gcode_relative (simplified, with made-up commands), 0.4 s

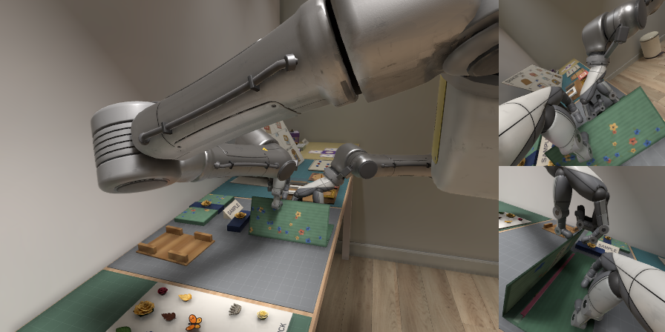R 450 -236 12, -5 34 -94, 97 24 4, 13, tips 16 30 122, 18 71 124, 7 47 80, -11 44 71. L 493 -179 92, 2 -14 -99, -19 97 -14, 9, tips 17 -32 121, 19 -67 121, 7 -47 76, -11 -43 68. Camera 97 542 426, 55 -79 -27, -83 -56 -4

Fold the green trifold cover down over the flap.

T1 G91 G1 X2.9 Y-0.1 Z3.5 A0.1 B-0.2 C0.2 S24.2
T2 G91 G1 X30.3 Y-22.5 Z-14.8 A0.0 B0.0 C0.0 S13.2
T2 M100 (thumb) 0.1 4.5 2.4
T2 M100 (index) -1.1 -5.2 3.2
T2 M100 (middle) 0.1 -0.5 2.1
T2 M100 (ring) 0.0 0.0 4.5
